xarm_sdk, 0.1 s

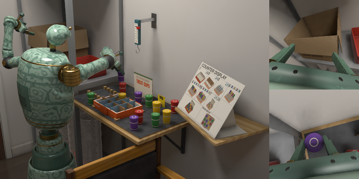R 646 85 122, 57 -2 -82, -3 -100 0, 51. L 185 632 423, 82 41 -41, 16 -84 -53, 110. Base. Camera -896 -2140 1033, 56 75 -36, 80 -60 -1
right.set_servo_cartesian([645.8, 84.8, 122.5, -179.9, -34.9, -1.9])
right.set_gripper_position(391)
left.set_servo_cartesian([184.8, 632.1, 422.6, -127.6, -48.3, -33.4])
left.set_gripper_position(850)
base.move(0.0, 0.0, 0.0)

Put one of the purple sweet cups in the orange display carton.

right.set_servo_cartesian([611.1, 42.5, 134.1, -180.2, -34.2, -9.2])
right.set_gripper_position(353)
left.set_servo_cartesian([184.8, 631.4, 422.9, -127.6, -48.3, -33.4])
base.move(0.1, -0.2, 0.0)
